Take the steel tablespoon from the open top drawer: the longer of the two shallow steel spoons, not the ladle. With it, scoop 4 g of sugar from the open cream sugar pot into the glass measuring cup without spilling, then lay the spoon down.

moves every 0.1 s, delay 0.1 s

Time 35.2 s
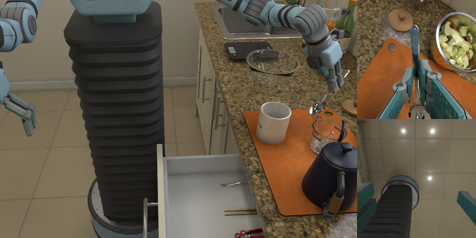C538 R406618386500600500400500494120e403580443 L620628455547588504553476419009e570589507

L494511517497492520500
L493515519498491519500
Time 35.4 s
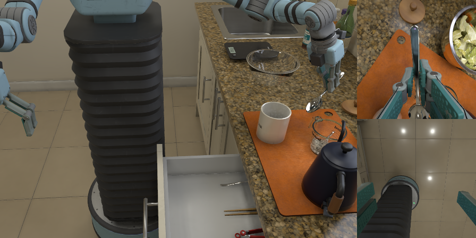C538 R406618386500600500400500494120e403580443 L619630458532595504561483423009e572586508

L491524521499490518500
L490532521499490518500
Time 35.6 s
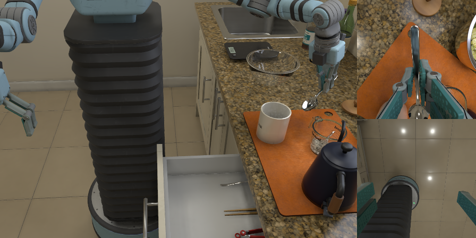C538 R406618387500600500400500494120e403580443 L617635462519598505568491428009e572585509

L489540516497489515500
L489543510495490512500
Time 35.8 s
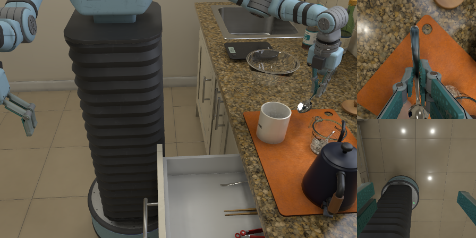C538 R406618387500600500400500494120e403580443 L615644466506600504575499434009e572586509

L494538505495494508500
L498532502494498505500
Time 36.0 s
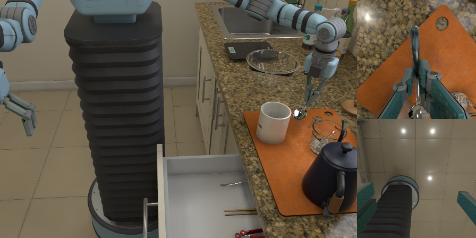C538 R406618387500600500400500494120e403580443 L613653468498600500578502438009e570589508

L500526500495499502500
L501522499496500501500
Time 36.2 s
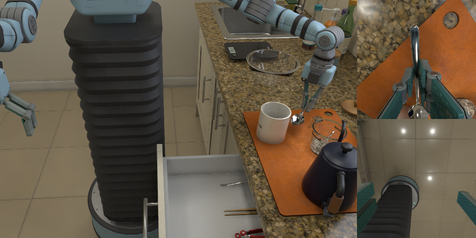C538 R406618386500600500400500494120e403580443 L613659468495600496579502438009e569591507

L502517499497500501500
L501514499
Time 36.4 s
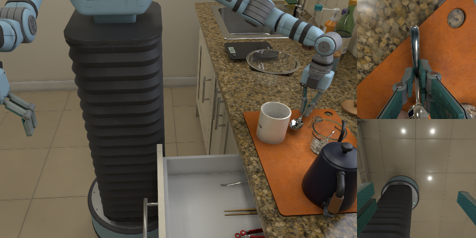C538 R406618387500600500400500494120e403580443 L613663468493600494579501438009e568592504

L500509499499501499500
L500506500
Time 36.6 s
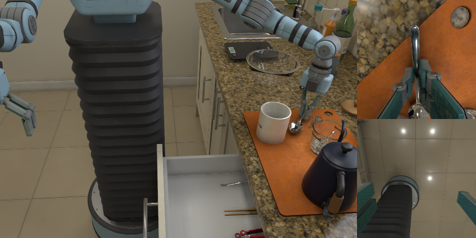C538 R406618386500600500400500494120e403580443 L613665468494600493579501438009e568593503

hold
L500501500500500500500
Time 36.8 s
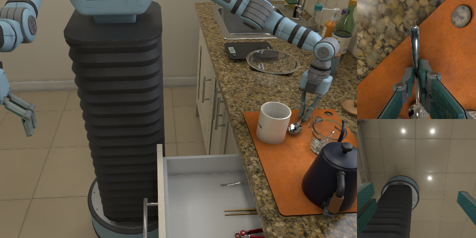C538 R406618387500600500400500494120e403580443 L613666468494600493578500438009e568593503

hold
hold
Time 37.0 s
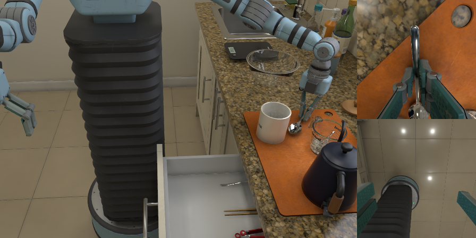C538 R406618387500600500400500494120e403580443 L613666468494600493578500438009e567593502

L500501500500500500519
hold
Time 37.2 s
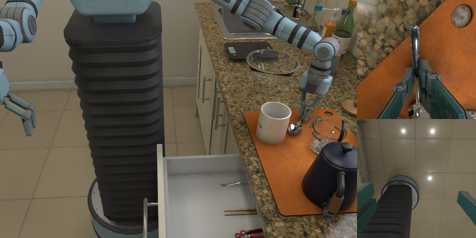C538 R406618387500600500400500494120e403580443 L613666468494600493578501438011e567593503

hold
hold
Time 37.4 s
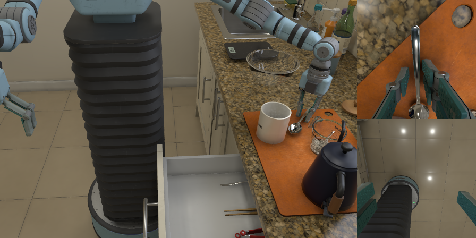C538 R406618387500600500400500494120e403580443 L613666468494600493578500438027e567593503

L501501500500500500504
L501499500
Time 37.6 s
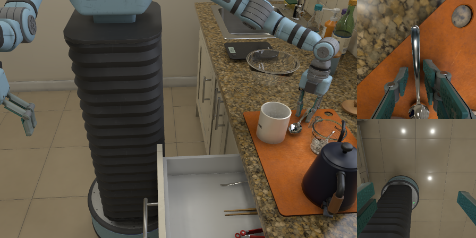C538 R406618387500600500400500494120e403580443 L613666468494600493578500438031e567593503

L501495500
L501487500
